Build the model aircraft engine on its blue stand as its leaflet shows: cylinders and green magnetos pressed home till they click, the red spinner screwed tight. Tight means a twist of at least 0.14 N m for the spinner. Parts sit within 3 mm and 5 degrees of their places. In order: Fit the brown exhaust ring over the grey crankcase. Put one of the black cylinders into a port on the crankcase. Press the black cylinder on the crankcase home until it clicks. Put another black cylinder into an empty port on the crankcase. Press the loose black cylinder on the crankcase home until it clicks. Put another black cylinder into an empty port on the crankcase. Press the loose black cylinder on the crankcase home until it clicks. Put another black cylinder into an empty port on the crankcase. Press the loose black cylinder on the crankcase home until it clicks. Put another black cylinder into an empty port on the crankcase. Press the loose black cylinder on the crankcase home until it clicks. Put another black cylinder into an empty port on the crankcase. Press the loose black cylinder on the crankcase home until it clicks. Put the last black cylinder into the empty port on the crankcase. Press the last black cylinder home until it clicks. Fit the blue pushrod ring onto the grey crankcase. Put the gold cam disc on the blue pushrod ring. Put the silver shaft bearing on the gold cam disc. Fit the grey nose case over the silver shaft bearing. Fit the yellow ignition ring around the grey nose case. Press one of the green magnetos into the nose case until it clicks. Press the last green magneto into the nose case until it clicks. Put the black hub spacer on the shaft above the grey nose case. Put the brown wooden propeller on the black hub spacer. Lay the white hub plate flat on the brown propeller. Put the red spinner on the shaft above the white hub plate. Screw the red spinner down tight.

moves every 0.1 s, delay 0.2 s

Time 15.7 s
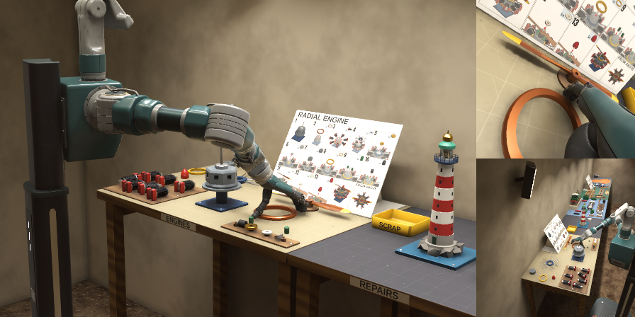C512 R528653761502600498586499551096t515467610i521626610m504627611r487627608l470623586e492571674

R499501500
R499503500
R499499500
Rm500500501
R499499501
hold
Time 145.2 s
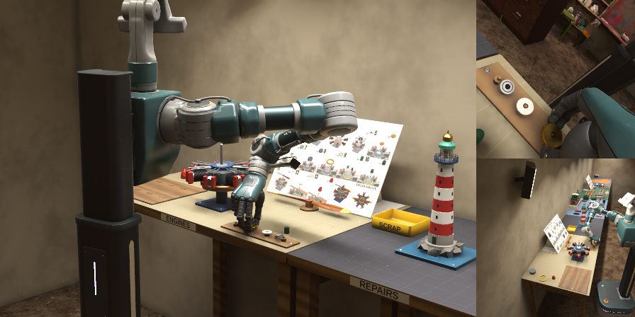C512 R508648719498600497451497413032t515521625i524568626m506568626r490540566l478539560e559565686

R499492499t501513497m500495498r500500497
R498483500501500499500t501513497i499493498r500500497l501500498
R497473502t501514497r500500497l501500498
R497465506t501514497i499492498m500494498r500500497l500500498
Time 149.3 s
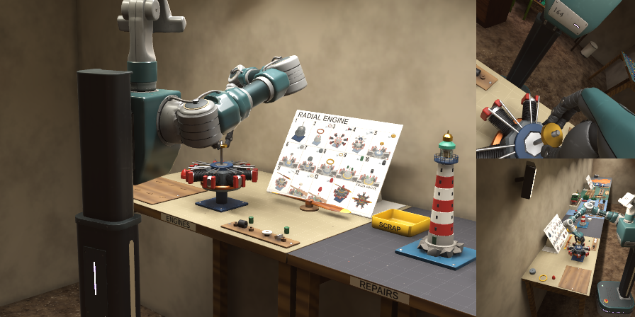C512 R485606787499600497430497429029t515524624i524567625m506568625r490543556l478542551e530546735

R498520499
R498510499t503518496m499493498
hold
hold
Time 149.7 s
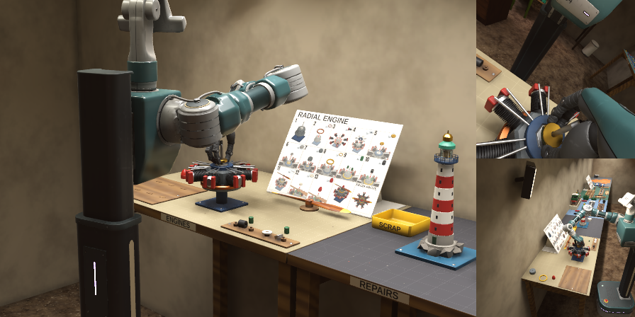C512 R485616787499600497430497429029t515524624i524567625m506567625r490543556l478542551e531552736

Rt501510498i499495499m500497499
R499500500t500501500i500499500m501500500
R499499500t500499500i500501500m501501500
R499497499t500498500i500501500m500501500
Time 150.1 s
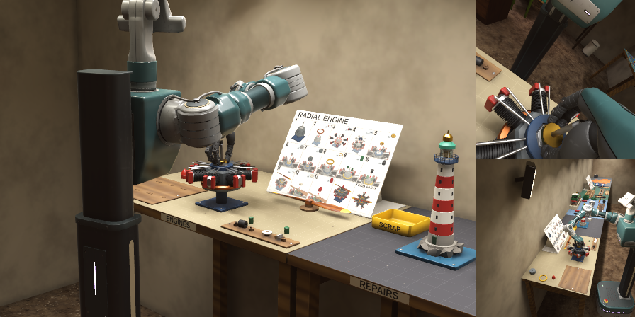C512 R485616787499600498430497429029t515523624i524567625m505568625r490543556l478542551e531553736

R499490499t500498500i500502500m500502500
R499480500t500498500i500503500m500503500
R498467500t500493500i500509500m500508500r500500503l500499503
R499457498t500494500m500508500r500499504
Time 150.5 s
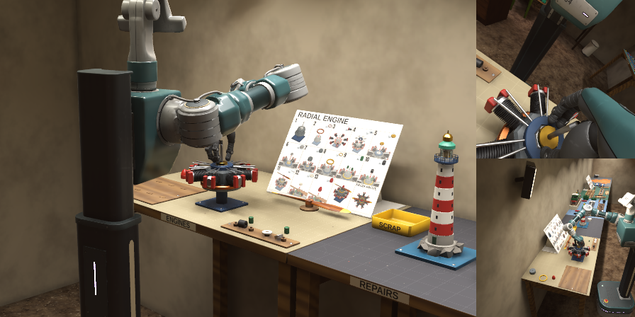C512 R485614787499600497430497429034t515521625i524569626m506570625r490543556l478542551e531552736

R503453491499500499500r500498507l501498506
R507457481498501498500t500499500i500502500
R514475464497502496500r500501503l500500503
R520494451496502495500r500500502l500500502e525488463
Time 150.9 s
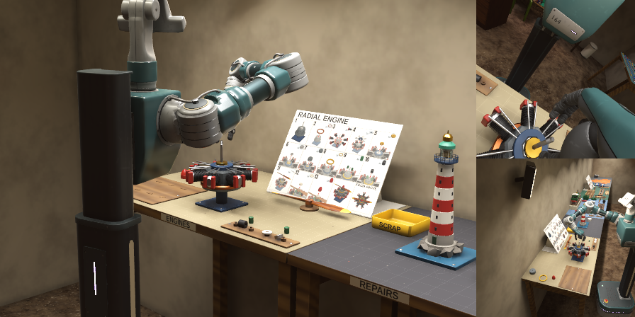C512 R486596784499600497430497429048t515515625i524578626m506578625r490541562l478540556e531544733

R523504445495502495500r500500502
R522505445495503495500
R522505445495503495500r500499501l501500501
R522505445495502495500r500499501
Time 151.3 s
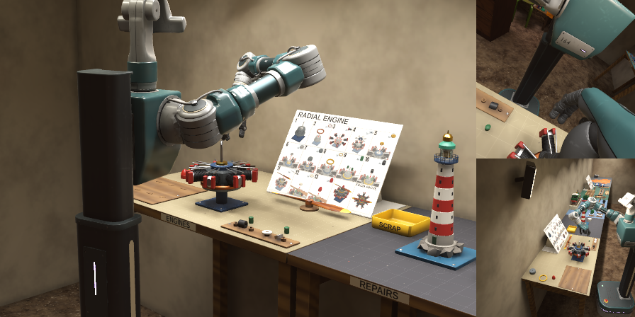C512 R494593767505600492428498431048t515515625i524578626m506579625r490541565l478539559e541538718

R523505444494502495500
R523505444494503495500e516505452
R522509445495503495500e514508450
R521514447495502495500
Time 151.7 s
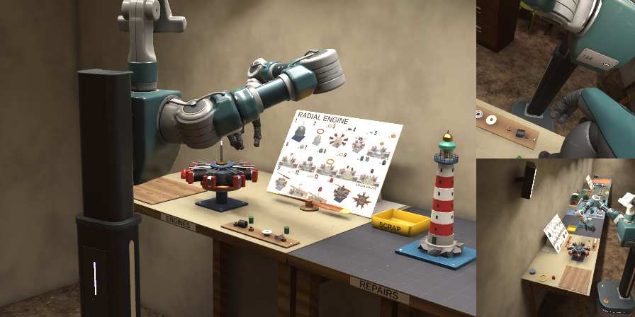C512 R505595743512598485425499434048t515515625i524578626m506579625r490540566l479539560e551539698

R520524451495502496500
R519532455495502496500
R515542462496502497500
R511549471497501497500
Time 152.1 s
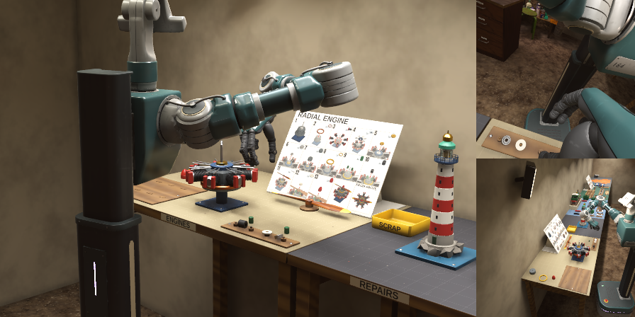C512 R517603718518596478422500437048t515515625i524578626m506579625r490540566l479539560e557545677

R506551481e502519492
R503547489499500499500
R501535495
R499524498
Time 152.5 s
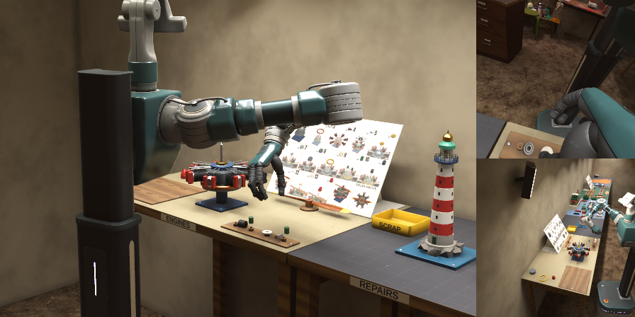C512 R522624706521594473421500438048t515515625i524578626m506579625r490540566l479539560e559555668

R499512499
hold
hold
R498499500
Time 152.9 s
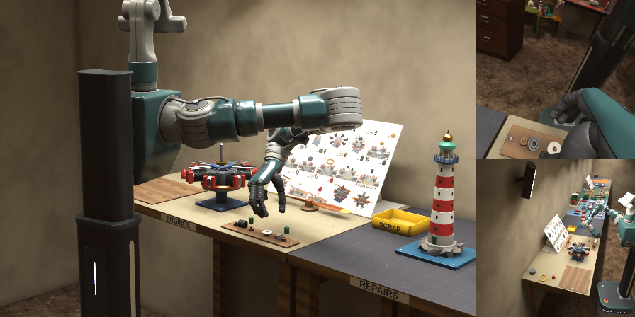C512 R522633706521594473421500438048t515515625i524578626m506579625r490540566l479539560e560559669

hold
hold
R501506498t500505500i500495500m500495500e500507498
R503513497e501512495
R505520495t500501500i500499500m500499500e501517493
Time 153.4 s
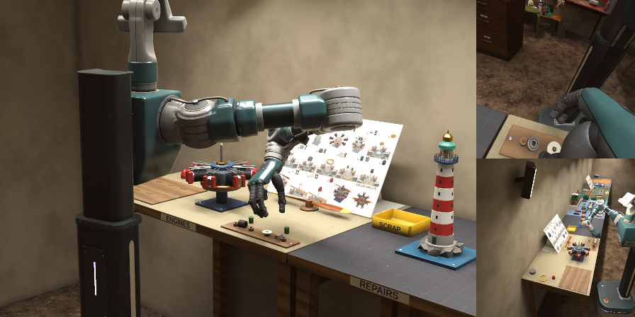C512 R522633706521594474421500438048t515515625i524578626m506578625r490540566l479539560e559559669

R506523494501500501500t500506499i500497499m500497499r500500499l500500499e500515493
R504521494t500502500i500499500m500498500r499500500l500499500e500510495
R503517495t500505499i500496499m500497499r500500499l500500499e500507497
R502515495t500499500i500500501m501500500r500500501l500500501
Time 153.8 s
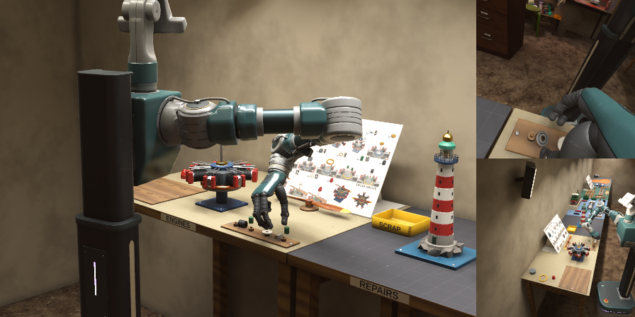C512 R525642704520594474421500439037t515521624i524573625m506574625r490540566l479539559e560565667

R502513496i500501500
R500508498
R499502499
Rm499501501
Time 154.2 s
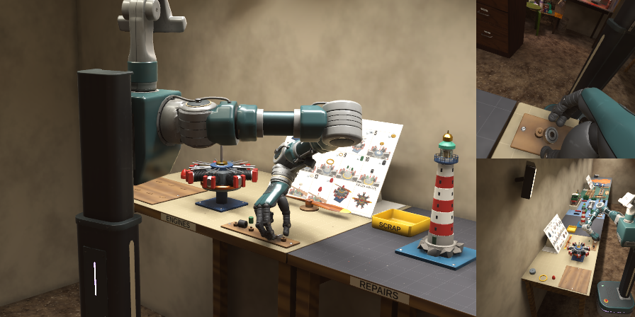C512 R526648702520594474421500439036t515521624i524573625m507572624r490540566l479539560e560567667

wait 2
R499501500501500500500m499501502
R499501500502501501500
R499501499504501503500m499502502
R500501499505500504500
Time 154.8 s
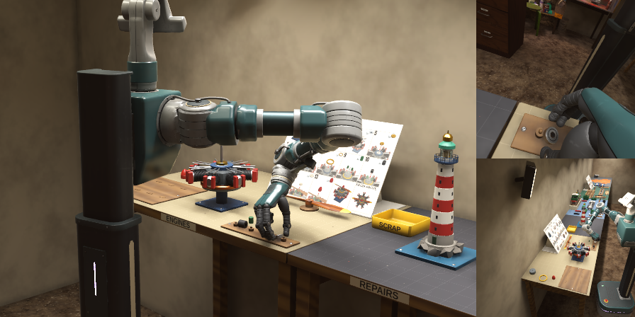C512 R526648702520595474421499438037t515521624i524573625m507572624r490540566l479539560e560567666

R500501499506500504500
R499501500505501504500m499503502
R499501500504501503500
R499501500503500502500
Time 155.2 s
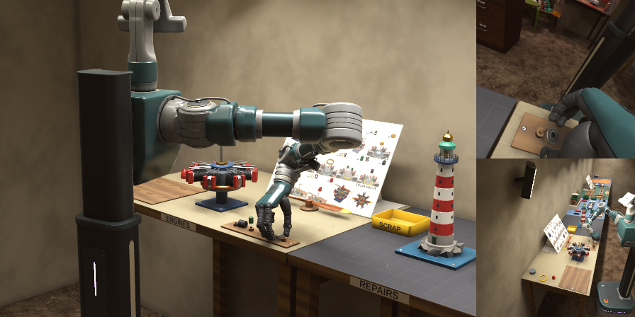C512 R526648702514597480421499439037t515521624i524573625m506572625r490540566l479539560e559568661

R499501500502500501500m500503501
hold
R498501500m500503501
hold
